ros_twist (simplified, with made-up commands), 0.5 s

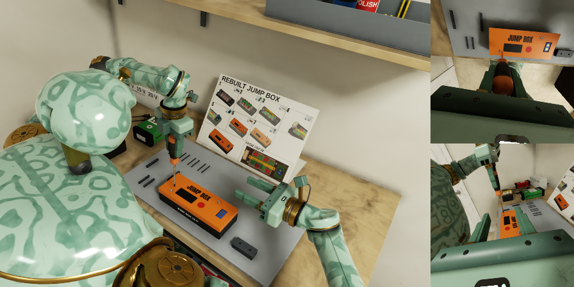R 432 -125 222, -12 99 -6, 99 12 -1, 50. L 382 102 243, -1 2 -100, -4 -100 -2, 29. Base. Camera -56 -440 804, 59 52 -61, 69 -72 5

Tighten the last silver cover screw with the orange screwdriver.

right_twist: {linear: {x: 0.000, y: 0.000, z: 0.000}, angular: {x: 0.00, y: 0.00, z: 0.00}}
right_gripper: {position: 0.050}
left_twist: {linear: {x: 0.037, y: -0.067, z: 0.002}, angular: {x: 0.01, y: -0.06, z: 1.87}}
left_gripper: {position: 0.000}
cmd_vel: {linear: {x: 0.000, y: 0.000}, angular: {z: 0.000}}
